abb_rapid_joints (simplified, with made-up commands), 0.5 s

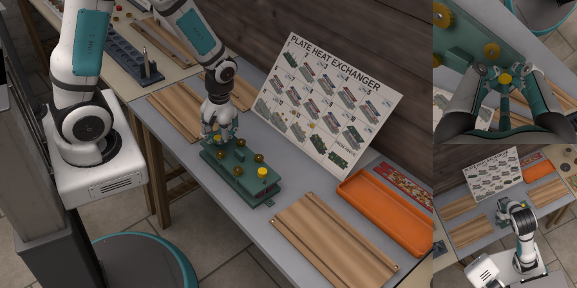R joints -4 12 137 0 31 -81, 414 24 94, 0 0 -100, 9 100 0, 21, tips 0 -19 146, 18 -6 146, 11 15 146, -11 15 147, -17 -6 146. Torso joints 667. Base. Camera 50 -701 886, 31 63 -71, 90 -43 2
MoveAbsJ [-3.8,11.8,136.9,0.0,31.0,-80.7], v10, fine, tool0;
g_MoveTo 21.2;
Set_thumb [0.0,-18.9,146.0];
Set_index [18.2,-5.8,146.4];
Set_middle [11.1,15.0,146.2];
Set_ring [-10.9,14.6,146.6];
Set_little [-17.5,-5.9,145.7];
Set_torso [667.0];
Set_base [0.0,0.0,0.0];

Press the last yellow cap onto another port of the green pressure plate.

MoveAbsJ [-3.6,12.2,136.9,0.0,30.7,-81.0], v10, fine, tool0;
g_MoveTo 6.6;
Set_thumb [0.0,-9.1,141.0];
Set_index [3.9,-1.2,138.5];
Set_middle [2.2,2.6,138.0];
Set_ring [-2.0,2.3,138.7];
Set_little [-4.5,-1.8,138.7];
Set_base [0.0,0.1,0.0];
